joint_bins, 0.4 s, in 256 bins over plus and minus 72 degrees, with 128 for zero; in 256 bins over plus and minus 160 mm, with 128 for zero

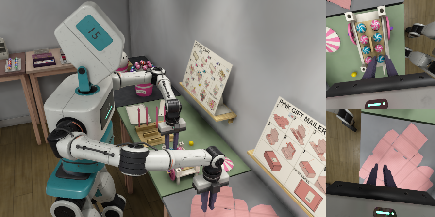R joints 103 27 -121 66 -68 73 -84, 583 -224 108, 0 0 -100, 89 45 0, 20. L joints 83 38 -90 111 83 -88 10, 411 135 92, 0 0 -100, -89 -46 0, 30. Torso joints 372. Base. Camera 481 -1050 1054, -8 85 -52, 99 10 1

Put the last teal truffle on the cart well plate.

128 128 128 128 128 128 128 40 127 128 127 127 127 129 128 70 128 128 128 128
